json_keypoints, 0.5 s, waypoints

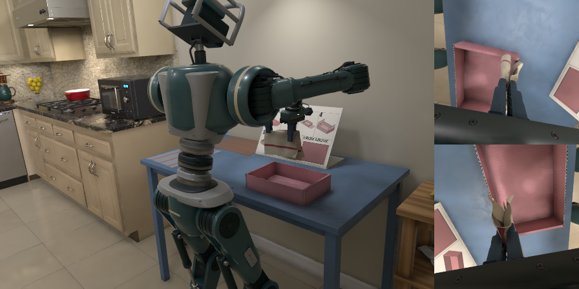R 415 -87 996, 0 9 -100, -100 0 0, 4. L 413 24 1018, -1 -9 -100, 100 -1 -1, 5. Base. Camera -715 -858 1374, 65 71 -28, 72 -69 -7
{"right": {"points": [414.9, -97.0, 1116.0, 427.0, -86.7, 996.5, 403.0, -86.7, 996.5]}, "left": {"points": [414.5, 35.5, 1137.8, 425.5, 24.2, 1018.2, 400.9, 24.5, 1018.4]}, "base": [0.0, 0.0, 0.000]}

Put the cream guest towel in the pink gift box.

{"right": {"points": [415.4, -96.6, 1116.0, 426.0, -86.7, 996.4, 404.6, -86.6, 996.4]}, "left": {"points": [414.7, 35.9, 1137.5, 423.4, 24.9, 1017.9, 403.4, 25.1, 1018.1]}, "base": [-0.6, -29.4, -0.001]}
